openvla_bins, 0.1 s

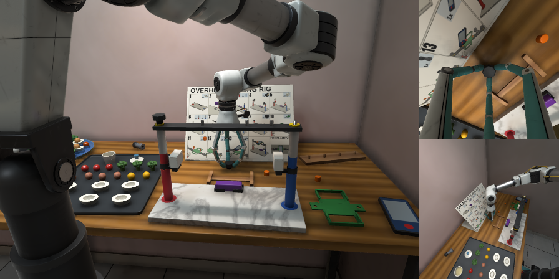R 70 87 979, 5 93 36, 2 36 -93, 28, tips 0 -21 199, 18 10 199, -17 10 199. Base. Camera 1253, -5 -93 -35

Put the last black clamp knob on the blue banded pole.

128 125 127 128 127 128 19 128 128 128 128 128 128 128 128 128 128 128 128
